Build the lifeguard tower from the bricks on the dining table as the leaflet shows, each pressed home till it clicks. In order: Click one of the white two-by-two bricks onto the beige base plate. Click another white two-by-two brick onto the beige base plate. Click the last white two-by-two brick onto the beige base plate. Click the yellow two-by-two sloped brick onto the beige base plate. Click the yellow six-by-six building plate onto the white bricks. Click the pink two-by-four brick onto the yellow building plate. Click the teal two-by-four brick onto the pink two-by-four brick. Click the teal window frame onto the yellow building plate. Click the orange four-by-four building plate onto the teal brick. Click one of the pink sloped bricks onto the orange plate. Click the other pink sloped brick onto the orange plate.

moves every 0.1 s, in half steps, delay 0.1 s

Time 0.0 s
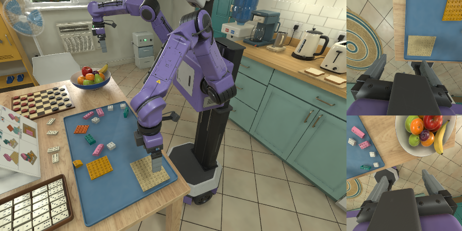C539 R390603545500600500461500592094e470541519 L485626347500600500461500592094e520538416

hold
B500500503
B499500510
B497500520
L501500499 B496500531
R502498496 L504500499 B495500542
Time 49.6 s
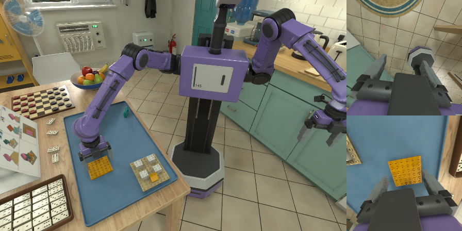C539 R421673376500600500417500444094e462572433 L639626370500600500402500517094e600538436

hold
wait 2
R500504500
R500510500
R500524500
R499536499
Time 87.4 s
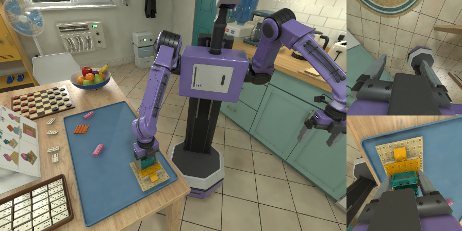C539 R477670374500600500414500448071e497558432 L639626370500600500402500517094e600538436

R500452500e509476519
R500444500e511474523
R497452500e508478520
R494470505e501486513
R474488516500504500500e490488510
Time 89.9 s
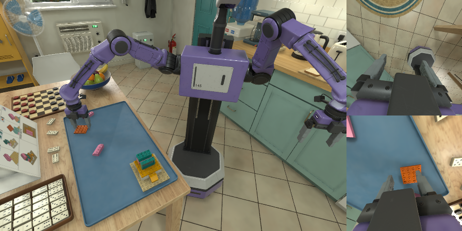C539 R377673437501600500400501492062e440566458 L639626370500600500402500517094e600538436

hold
R493500504
hold
hold
hold
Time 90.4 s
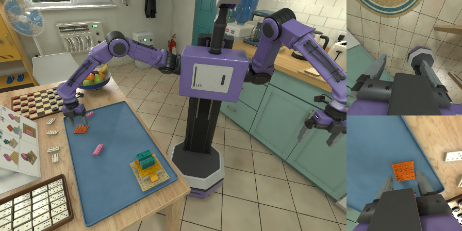C539 R375673439500600500400500493062e438567459 L639626370500600500402500517094e600538436

R500504500
R500510500
R500522500
R500534500
R500538500
R501536501
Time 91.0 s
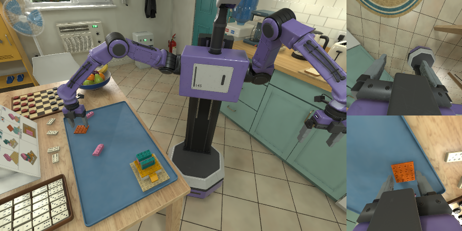C539 R374676439500600500400500493062e438569459 L639626370500600500402500517094e600538436

R500524500
hold
R500504500
R500502500500500500484
hold
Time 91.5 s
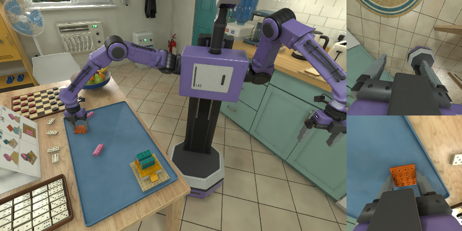C539 R375680439500600500400500493062e436572458 L639626370500600500402500517094e600538436

hold
hold
R500502500
R500492500
R504474496
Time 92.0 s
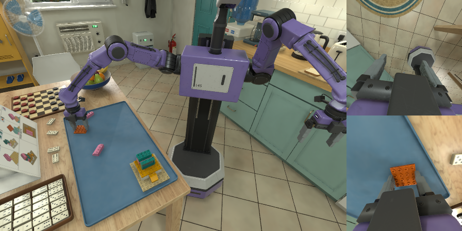C539 R375680439500600500400500493057e436572458 L639626370500600500402500517094e600538436

R524438485500496500500
R550404469500494500500
R589386446500488500500
R620390429500484500500e604400476
R641418417501480499500e610414468
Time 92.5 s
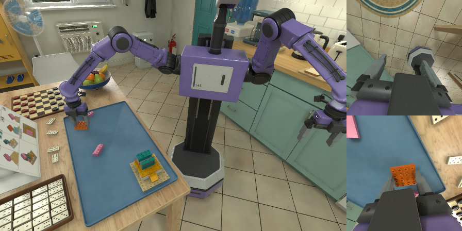C539 R383667433499600499401499489057e443562458 L639626370500600500402500517094e600538436

R653452411501480499500
R658480409501478499500
R660494407501478499500
R660500407501478499500
R660500407500478497500
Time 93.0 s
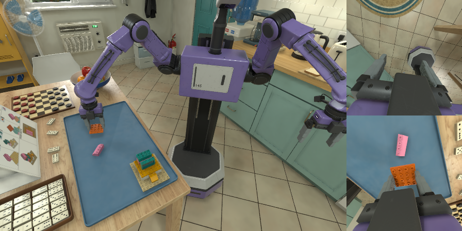C539 R411658416499600500403499476057e463549452 L639626370500600500402500517094e600538436

R658500406500478497500
R658500406500478497500e590494467
R658500406500478500500
R660502407500478500500
R660502407500478500500
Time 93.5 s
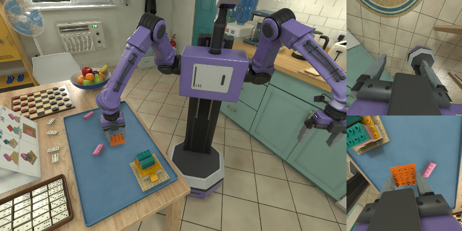C539 R441658398499600500407499462057e480546445 L639626370500600500402500517094e600538436

R657502407500478497500
R643502415500480497500
R624500427500484497500
R589500449499488499500e546516484
R556500469
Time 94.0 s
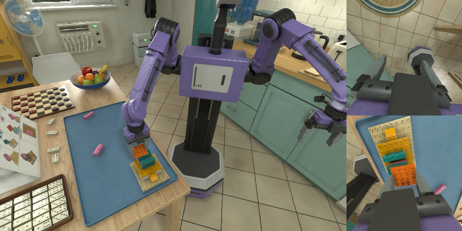C539 R468658382500600501413500450057e495549440 L639626370500600500402500517094e600538436

hold
hold
hold
hold
hold
R500502500
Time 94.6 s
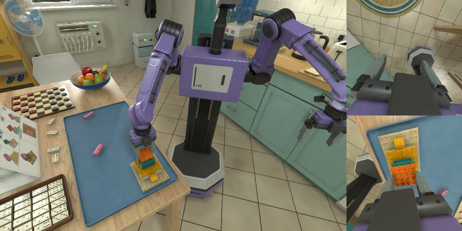C539 R473658379500600500414500449057e498550439 L639626370500600500402500517094e600538436

R500504500
R499510499
R499514499
R500516500
R500514500
R500516500
